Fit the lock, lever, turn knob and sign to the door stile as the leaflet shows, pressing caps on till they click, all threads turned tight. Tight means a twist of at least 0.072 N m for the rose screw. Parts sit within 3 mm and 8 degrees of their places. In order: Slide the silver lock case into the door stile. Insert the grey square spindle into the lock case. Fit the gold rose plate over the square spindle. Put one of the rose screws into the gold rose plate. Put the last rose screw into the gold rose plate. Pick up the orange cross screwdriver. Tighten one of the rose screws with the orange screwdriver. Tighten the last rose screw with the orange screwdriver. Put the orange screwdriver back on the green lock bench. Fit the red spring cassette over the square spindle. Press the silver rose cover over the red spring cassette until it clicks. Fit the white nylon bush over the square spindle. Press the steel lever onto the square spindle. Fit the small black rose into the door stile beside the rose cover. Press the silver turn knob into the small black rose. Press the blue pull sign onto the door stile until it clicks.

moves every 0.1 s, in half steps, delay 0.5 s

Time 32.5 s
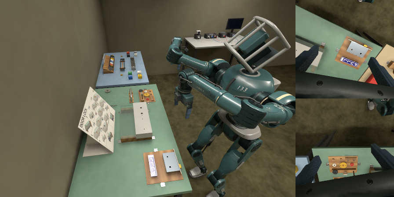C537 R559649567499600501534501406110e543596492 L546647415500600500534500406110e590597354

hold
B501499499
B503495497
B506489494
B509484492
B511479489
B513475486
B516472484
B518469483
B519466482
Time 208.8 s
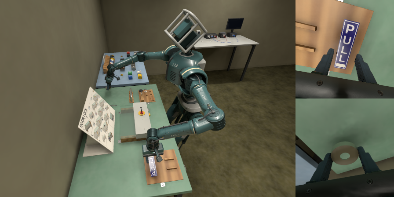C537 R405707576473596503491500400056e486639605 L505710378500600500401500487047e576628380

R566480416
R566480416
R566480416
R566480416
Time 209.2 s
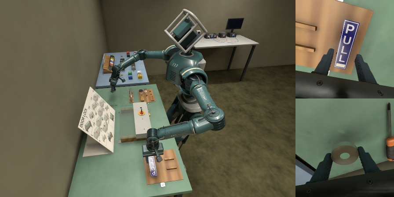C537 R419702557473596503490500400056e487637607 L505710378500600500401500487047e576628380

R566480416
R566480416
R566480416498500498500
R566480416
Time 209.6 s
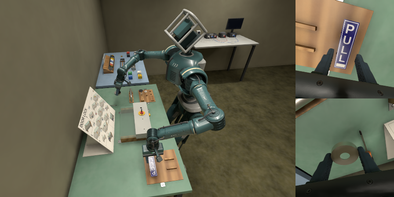C537 R433698538473596503490500401056e484636601 L505710378500600500401500487047e576628380

R566480416
R566480416
R566480416
R566480416
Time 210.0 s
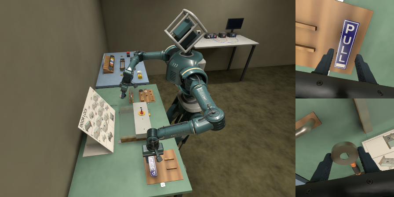C537 R448693520473596503490501401056e480635590 L505710378500600500401500487047e576628380

R565482418
R558486425
R551492436
R534506458
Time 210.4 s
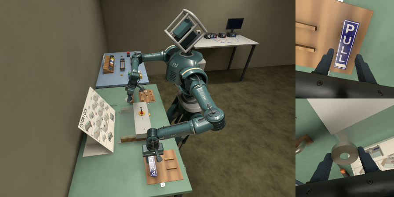C537 R462689501473596503489500401056e477634573 L505710378500600500401500487047e576628380

R517516478
R505514493
hold
R500500500
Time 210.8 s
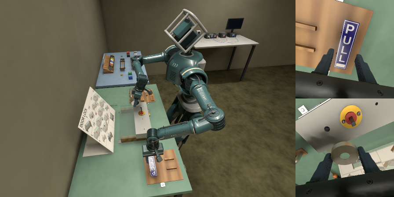C537 R475685483473596503489500401056e479633555 L505710378500600500401500487047e576628380

R500500500
hold
R504500501
R508500499
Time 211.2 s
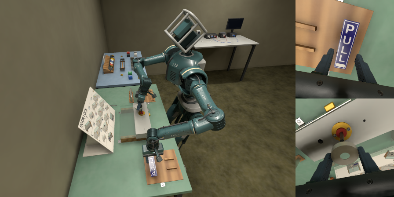C537 R480687477473596503489500401056e481634548 L505710378500600500401500487047e576628380

R512500498
R512502498
R512502500
R510500499
R510500497
R512500498
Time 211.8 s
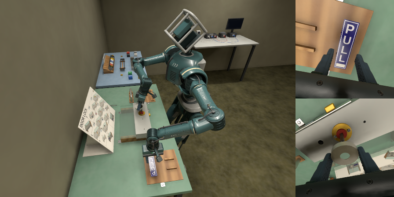C537 R481688477473596503490500401056e481634548 L505710378500600500401500487047e576628380

R510502499
R508506499
R504508499
R500510500
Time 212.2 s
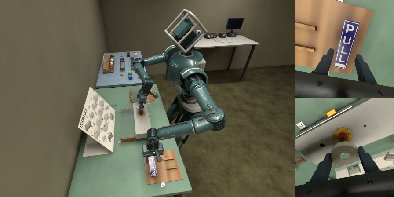C537 R483688476473596503490500401056e481634547 L505710378500600500401500487047e576628380

R500512500
R500512500
R500510500
R500510500
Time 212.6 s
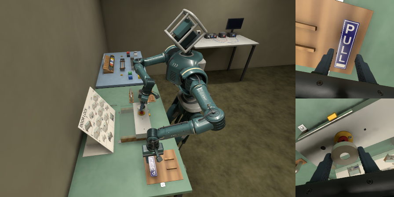C537 R486688476473596503490500401056e482634546 L505710378500600500401500487047e576628380

R500512500
R500512500
R500510500
R500510500
